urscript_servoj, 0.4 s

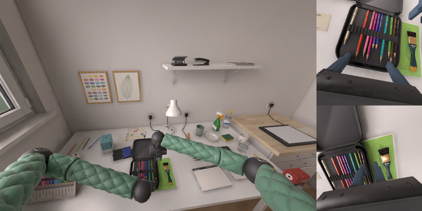R joints 62 20 -82 99 59 -90 62, 702 95 100, 8 3 -100, 25 -97 -1, 26. L joints 61 47 -104 132 17 -90 110, 544 157 51, 54 14 -83, 25 -97 0, 104. Torso joints 739. Base. Camera 153 15 791, 89 13 -43, 14 -99 0
servoj([1.0786, 0.3466, -1.4238, 1.7351, 1.0281, -1.5649, 1.0877]) # right
rq_move(196) # right
servoj([1.0572, 0.8172, -1.8198, 2.3033, 0.3043, -1.5677, 1.9143]) # left
rq_move(15) # left
set_torso([0.739])
set_base([0.000, 0.000, 0.0000])

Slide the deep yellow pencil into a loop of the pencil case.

servoj([1.0668, 0.5481, -1.4077, 1.8373, 1.0424, -1.5168, 0.9988]) # right
servoj([1.0517, 0.8191, -1.8236, 2.2903, 0.3034, -1.5515, 1.9136]) # left
set_torso([0.738])
set_base([0.000, 0.000, -0.0003])
